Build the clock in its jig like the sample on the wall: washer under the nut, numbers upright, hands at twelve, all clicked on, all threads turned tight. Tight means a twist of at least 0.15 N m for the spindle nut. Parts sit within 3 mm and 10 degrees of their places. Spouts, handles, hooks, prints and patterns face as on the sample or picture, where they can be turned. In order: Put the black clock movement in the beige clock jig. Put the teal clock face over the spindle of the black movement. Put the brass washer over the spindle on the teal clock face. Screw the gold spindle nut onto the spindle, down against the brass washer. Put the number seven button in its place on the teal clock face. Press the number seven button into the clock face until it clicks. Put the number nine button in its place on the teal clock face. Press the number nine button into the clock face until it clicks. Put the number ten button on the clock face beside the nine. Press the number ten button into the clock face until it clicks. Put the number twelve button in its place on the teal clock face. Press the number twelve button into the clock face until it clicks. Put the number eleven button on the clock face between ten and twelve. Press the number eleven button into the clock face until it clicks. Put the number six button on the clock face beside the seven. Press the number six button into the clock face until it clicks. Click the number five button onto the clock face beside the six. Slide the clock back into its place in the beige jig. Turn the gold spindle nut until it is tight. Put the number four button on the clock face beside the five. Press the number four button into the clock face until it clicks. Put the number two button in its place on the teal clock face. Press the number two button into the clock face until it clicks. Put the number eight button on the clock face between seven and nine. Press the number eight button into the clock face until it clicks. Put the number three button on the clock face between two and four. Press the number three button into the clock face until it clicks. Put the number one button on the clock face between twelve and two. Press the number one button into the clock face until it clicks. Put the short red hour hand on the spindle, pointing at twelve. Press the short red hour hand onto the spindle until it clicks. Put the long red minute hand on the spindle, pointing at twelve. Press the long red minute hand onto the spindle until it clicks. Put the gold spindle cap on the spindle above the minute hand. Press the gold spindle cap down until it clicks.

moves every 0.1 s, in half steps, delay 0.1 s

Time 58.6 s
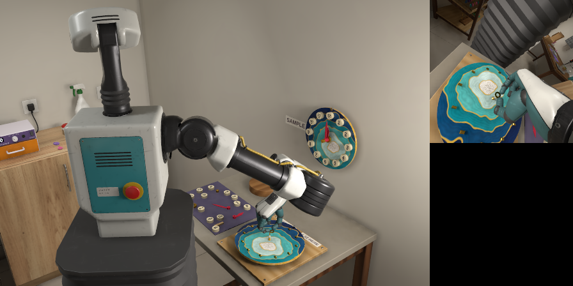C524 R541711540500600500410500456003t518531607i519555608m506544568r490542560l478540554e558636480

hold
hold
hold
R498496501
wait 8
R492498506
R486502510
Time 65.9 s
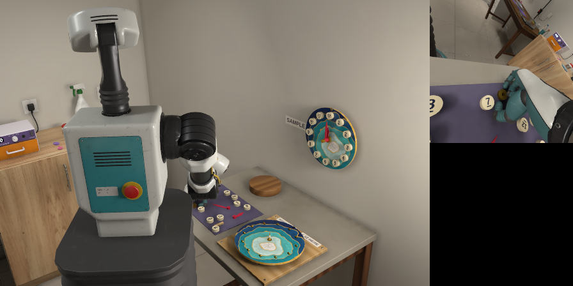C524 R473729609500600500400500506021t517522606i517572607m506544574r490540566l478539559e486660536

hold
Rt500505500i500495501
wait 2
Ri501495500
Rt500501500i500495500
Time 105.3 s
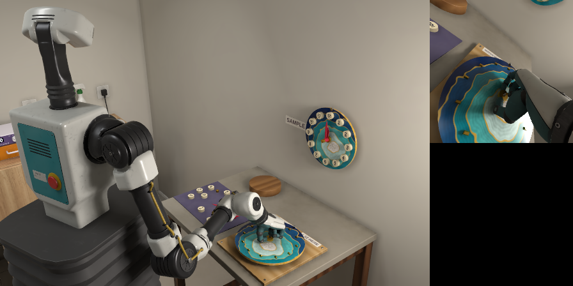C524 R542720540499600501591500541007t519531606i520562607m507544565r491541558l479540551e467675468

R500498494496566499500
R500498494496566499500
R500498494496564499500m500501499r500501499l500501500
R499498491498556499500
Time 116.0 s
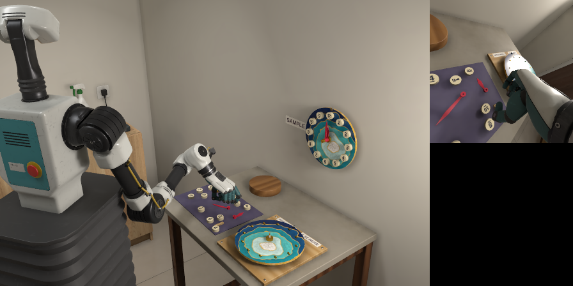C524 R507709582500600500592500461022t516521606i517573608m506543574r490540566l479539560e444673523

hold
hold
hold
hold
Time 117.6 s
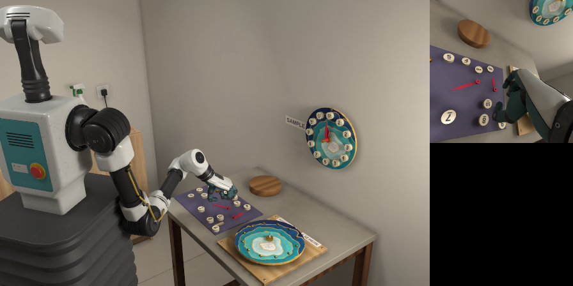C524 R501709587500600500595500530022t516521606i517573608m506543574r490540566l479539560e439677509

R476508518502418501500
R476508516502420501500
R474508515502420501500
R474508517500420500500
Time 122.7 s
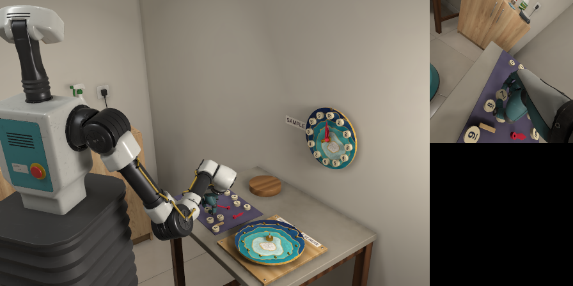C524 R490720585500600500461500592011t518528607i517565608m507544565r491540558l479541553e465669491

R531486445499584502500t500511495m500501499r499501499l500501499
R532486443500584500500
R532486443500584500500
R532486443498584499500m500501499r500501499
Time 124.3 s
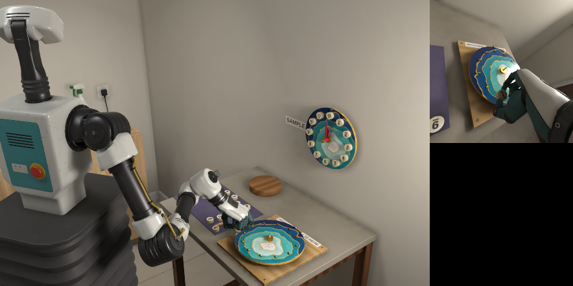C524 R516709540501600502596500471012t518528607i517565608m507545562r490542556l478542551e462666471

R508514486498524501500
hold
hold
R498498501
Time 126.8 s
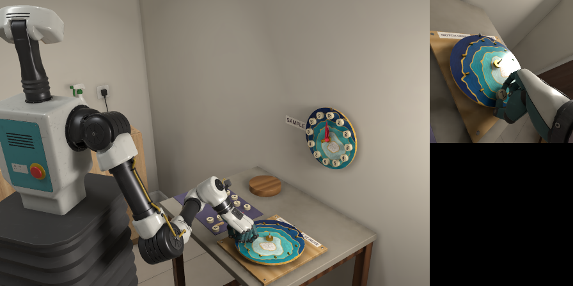C524 R518719537499600500592501460012t518528607i517565608m507545562r490542556l478542551e459668474

hold
hold
hold
R498496501t500506498i501493498
R498494501t499500500i500499500
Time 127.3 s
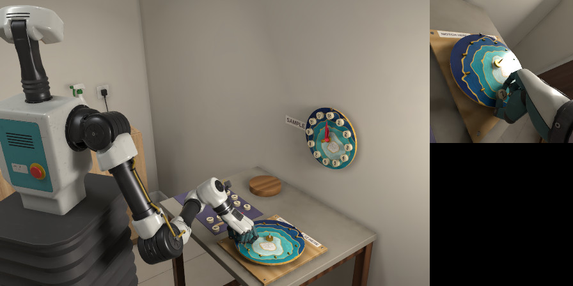C524 R518719537500600500592501460012t518528607i517565608m507545562r490542556l478542551e459668474

R498492501t500498500i500502500
R499490502t500495500i500504500
R499490502t499492501i499508499m500499503r500499502l500499501
R500488500t499493500m500499506l500498504
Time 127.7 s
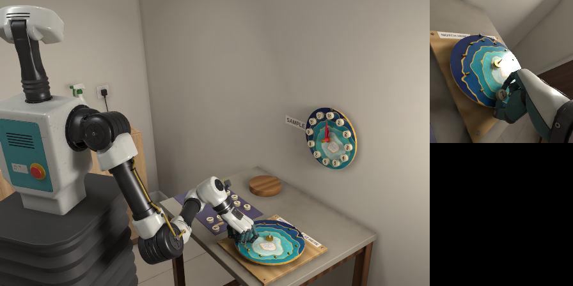C524 R518718537500600500592500460019t517523607i517569608m507545563r490542557l478541552e460668474

R504488499t499498499i499504499r500499506l500499503
R512488495m500500506r500499504l501499506
R523492492m500500506
R528494490r500500502
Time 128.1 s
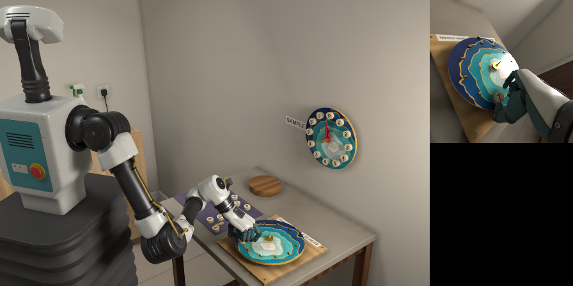C524 R521716536500600500592500460023t516521606i517573608m507544571r490540562l479540557e463666473

R523496492498500499500m500500503r500500502l500500502
R511500497r500500502
R504508501r500500502
R499516502r500500502
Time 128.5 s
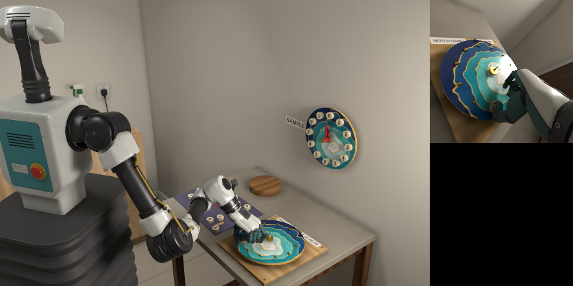C524 R524717535500600500592500460022t516521606i517573607m507544574r490540564l478540559e466664472

R498522501m500500501r500500502
R498528499
R499528498500500500500t502498502
Rt503498503
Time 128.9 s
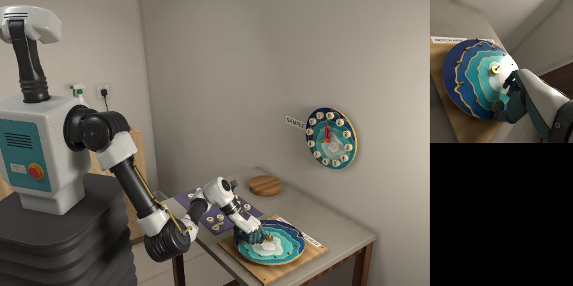C524 R524718536500600501592500461020t514523604i517573607m507544574r490540566l478540559e465665473

Rt504497504
Rt504496504
Rt505496504
R499518496t505495505
R499504496t506495505
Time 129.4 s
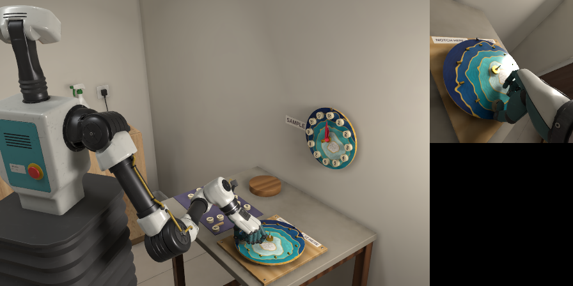C524 R524718536499600501592501461020t515523604i517573607m507544574r490540566l478540559e466664472

R501492498
R498482499t505495504
R492476506
R486472512499502498500t499500500
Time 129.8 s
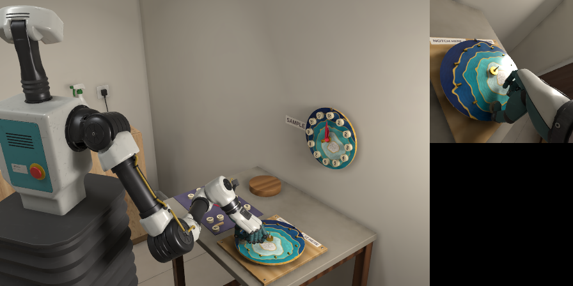C524 R525716535499600500592501461025t520518609i517573607m507544574r490540566l478540559e467663471

R473478525499504498500t497503498
R457488543498506499500t496504497
R443500562500510500500
R431506575500512500500
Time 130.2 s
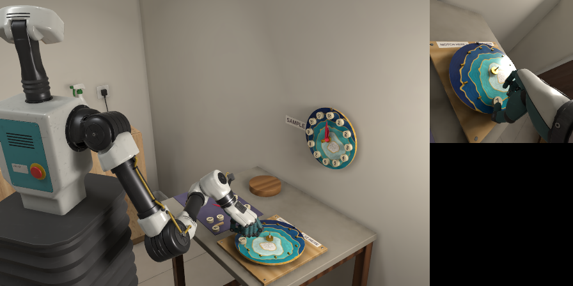C524 R519713541500600500591500458023t517520607i517573607m507544574r490540566l478540559e458671481

R425510582500512500500
R422512583500512500500
R428516578500512500500
R435518570500512500500
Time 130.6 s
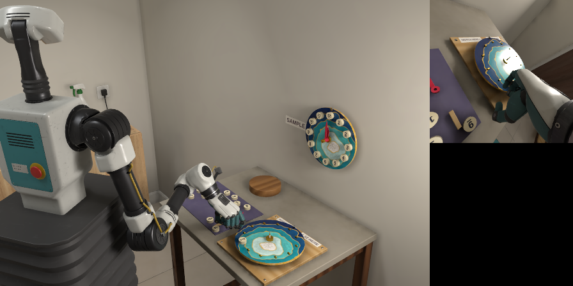C524 R504715557500600500587500450022t516521606i517573607m507544574r490540566l478540559e441677502

R450520554500508500500
R466522536500506500500
R480518517
R491508508
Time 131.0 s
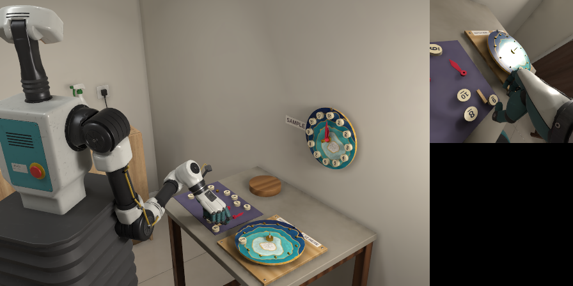C524 R495720567500600499584500445022t516521606i517573607m507544574r490540566l478540559e433677512

hold
hold
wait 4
R499498498
hold
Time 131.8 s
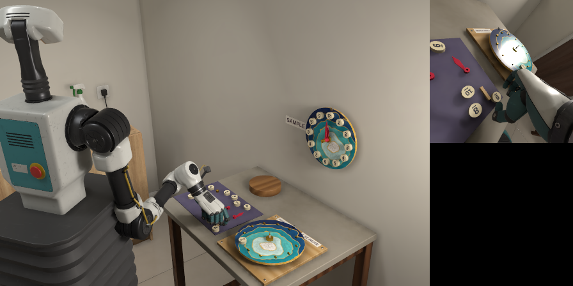C524 R495720567500600500584500445022t516521606i517573607m507544574r490540566l478540559e433677512

hold
hold
R498512499
R499526498
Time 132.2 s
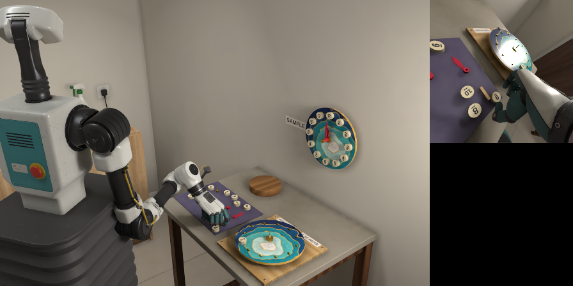C524 R495721567500600500584500445022t516521606i517573607m507544574r490540566l478540559e433677511

R499536498
R498534499
R498520499
R498506501
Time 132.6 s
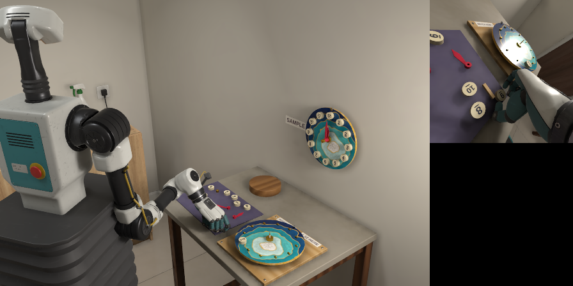C524 R495728567500600500584500445022t516521606i517573607m507544574r490540566l478540559e433677511

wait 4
Ri500499501
R499498502
hold
hold
hold
Rt501505500i501495500
hold
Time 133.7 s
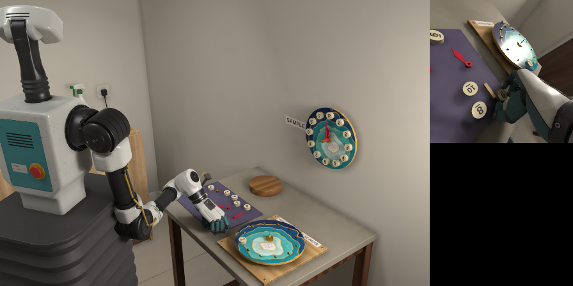C524 R495728567500600500584500445021t516522606i517572608m507544574r490540566l478540559e433677511

Ri501495500
Ri500495500
Rt500501500i500495500
Rt499497500i500495500
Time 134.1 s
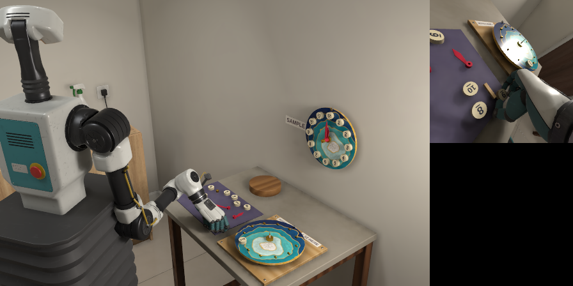C524 R495728567500600500584500445014t517526606i517566608m507544574r490540566l478540559e433677511

Rt500500499i501498499
Rt500505498i501495497m500500497r500500498l500500498
Rt501511497i501492496r500500497
Rt501511497i501491496m500500497l501500497
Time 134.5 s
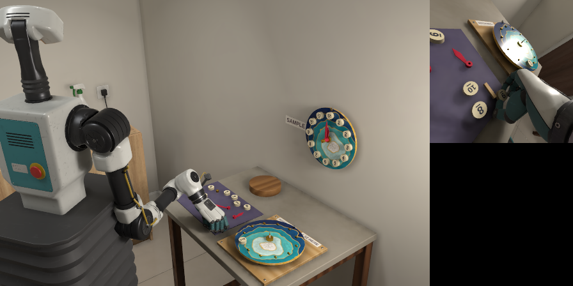C524 R495728567500600500584500445012t517527606i518564607m507544572r490540564l478540558e433677511

R498486499500498500500t501512496i502489496m500500497r500500497
R500470500500496500500m500500497r500500497l501501498
R506458500500480500500i502488495m500500497l501500498
R513458498500456500500m500500497r500500497l500500498
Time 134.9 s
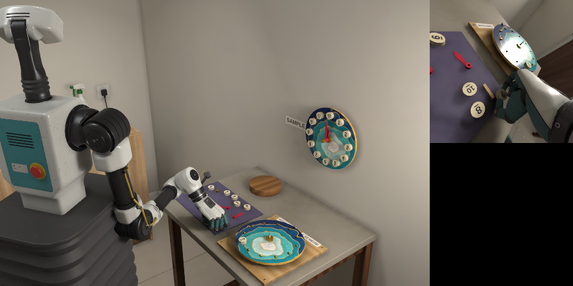C524 R495724567500600500586500450011t517528606i518565608m507544569r490540561l479540555e433677510

R521468494501436498500
R525476493501424498500m500500497r500501497l500500498
R530478492500418500500
R529478494500416500500m500500497l500501498
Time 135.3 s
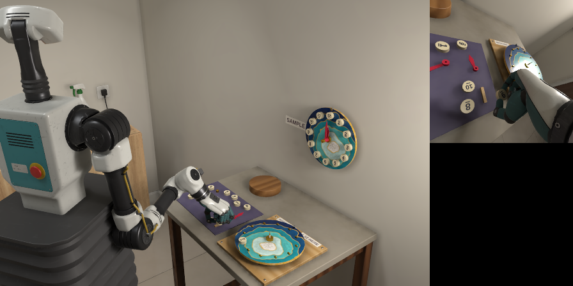C524 R501719566500600500600500497011t517528606i517565608m507544565r491541558l479540553e437678496

R529478494502416501500r499501498
R527478494502416501500
R529478494500414500500m500501499r499501499l500501499
R529480494500414500500
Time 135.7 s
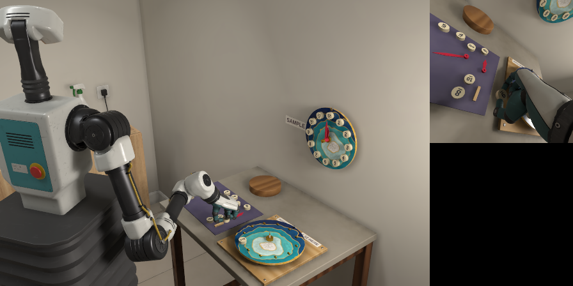C524 R507715564500600500585500553011t517528606i517565608m507544563r490541556l478541552e453671478

R529484494502416501500
R529486494502416501500r500502499
R529488494500420500500
R529488494500424500500
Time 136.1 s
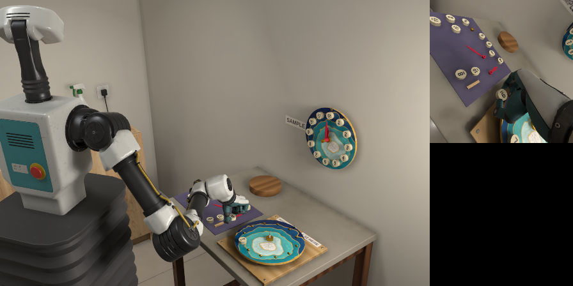C524 R512713563500600500542500591012t517528606i517565608m507545563r490543556l478542551e476654466

R526490496500426500500
R526490496500430500500
R526490496500432500500
R526490496499432502500
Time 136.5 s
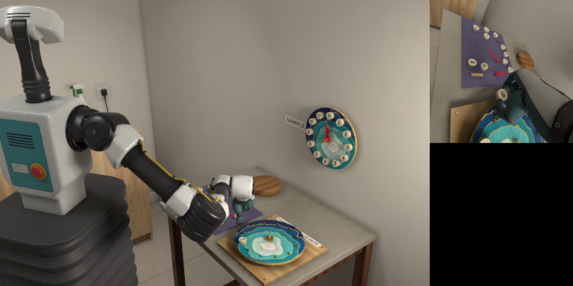C524 R518711562501600500494501600012t517528606i517565608m507545563r490543556l478542551e490640467

R524490497499430502500
R522488496502428501500
R524488497502422501500
R525490495500420500500
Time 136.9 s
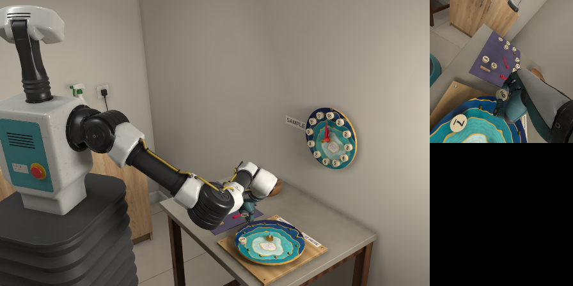C524 R524710560501600500447501585012t517528606i517565608m507545563r490543556l478542551e494641479

R522490496499422502500
R520496496500432500500
R513508498500450500500
R504514499498470499500
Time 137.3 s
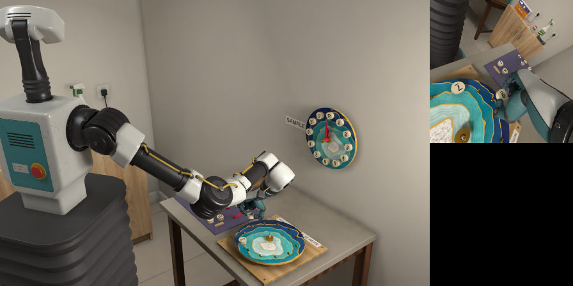C524 R528710560500600501415499553012t517528606i517565608m507545563r490543556l478542551e493646498

R499510498
hold
hold
R498496499
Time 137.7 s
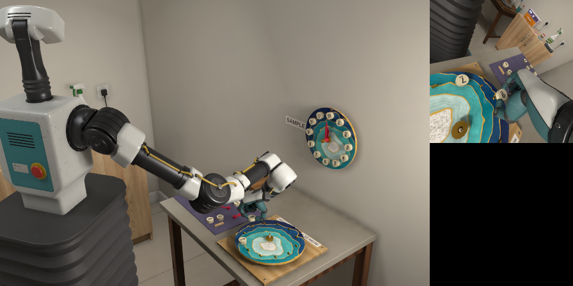C524 R528712560500600500412500547012t517528606i517565608m507545563r490543556l478542551e492647502

hold
hold
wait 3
R497494497
hold
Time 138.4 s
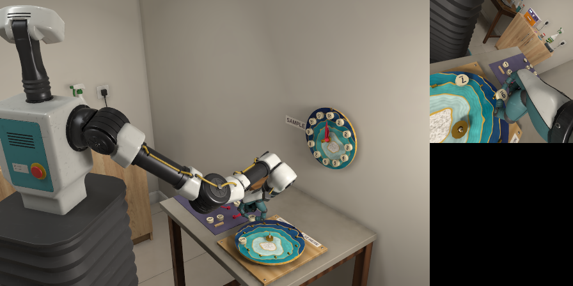C524 R528712560500600500412500548012t517528606i517565608m507545563r490543556l478542551e492647502

hold
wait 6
R496508499500496500500
R496522499500492500500
R496530501500492500500
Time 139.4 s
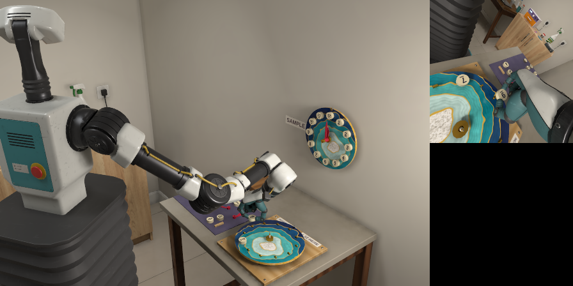C524 R528713559500600500411500546012t517528606i517565608m507545563r490543556l478542551e491648504

R496530501500494500500
R496522499
R496514499
R498504499
